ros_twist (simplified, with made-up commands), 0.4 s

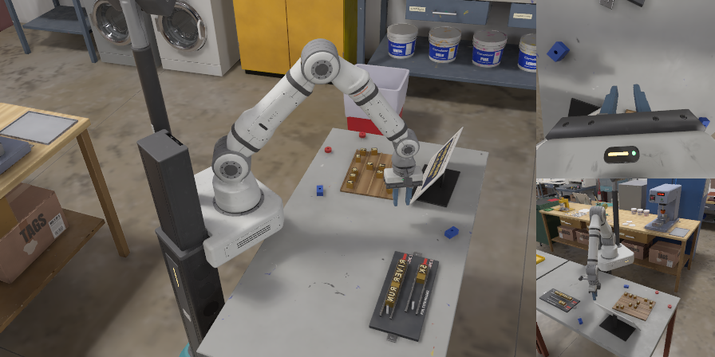R 470 -316 95, 0 -1 -100, -81 59 -1, 27. Base. Camera -589 -1168 1244, 44 66 -61, 79 -60 -9

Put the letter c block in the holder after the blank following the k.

twist: {linear: {x: 0.147, y: 0.205, z: -0.011}, angular: {x: 0.00, y: 0.01, z: 0.42}}
gripper: {position: 0.027}
cmd_vel: {linear: {x: 0.000, y: 0.000}, angular: {z: 0.000}}
